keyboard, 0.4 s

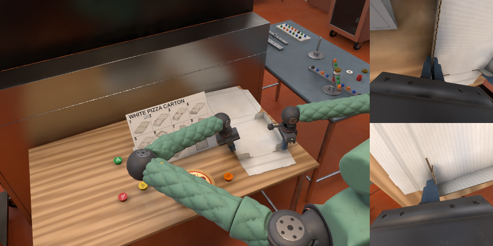R 439 1171 1130, 0 100 0, -11 0 99, 0. L 178 1181 1143, 31 95 5, 94 -31 14, 4. Base. Camera 2023, -4 65 76, 100 6 0

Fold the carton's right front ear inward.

R> a13 r29 w31 L> x4
